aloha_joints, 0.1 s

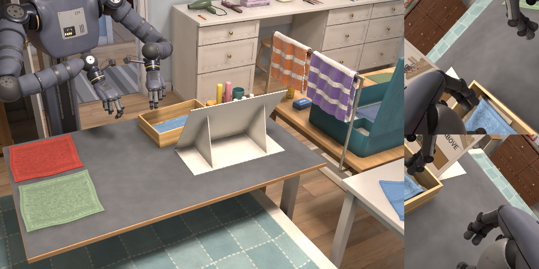R joints 55 34 -78 123 23 -90 77, 469 -66 148, 4 0 -100, 100 7 4, 32, tips 15 23 124, 24 71 125, 6 71 125, -10 40 66, -21 39 60. L joints 34 35 -44 115 36 -75 22, 510 101 147, 3 -1 -100, -85 53 -3, 32, tips 15 -23 125, 23 -70 126, 6 -70 125, -10 -40 66, -21 -39 59. Torso joints 763. Base. Camera 1757 -912 1004, -58 62 -53, 71 70 3
[0.601, 0.606, -0.776, 2.008, 0.634, -1.307, 0.383, 0.34, 0.015, -0.023, 0.125, 0.023, -0.070, 0.126, 0.006, -0.070, 0.125, -0.010, -0.040, 0.066, -0.021, -0.039, 0.059, 0.968, 0.593, -1.358, 2.142, 0.406, -1.567, 1.337, 0.34, 0.015, 0.023, 0.124, 0.024, 0.071, 0.125, 0.006, 0.071, 0.125, -0.010, 0.040, 0.066, -0.021, 0.039, 0.060, 0.763, 0.000, 0.000, 0.000]

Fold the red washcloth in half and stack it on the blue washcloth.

[0.618, 0.508, -0.837, 2.028, 0.557, -1.393, 0.450, 0.33, 0.015, -0.023, 0.125, 0.024, -0.071, 0.126, 0.006, -0.071, 0.125, -0.010, -0.040, 0.066, -0.021, -0.040, 0.059, 0.931, 0.732, -1.332, 2.240, 0.432, -1.536, 1.326, 0.34, 0.015, 0.023, 0.124, 0.024, 0.071, 0.125, 0.007, 0.071, 0.125, -0.010, 0.040, 0.066, -0.021, 0.039, 0.060, 0.763, 0.000, 0.000, 0.000]
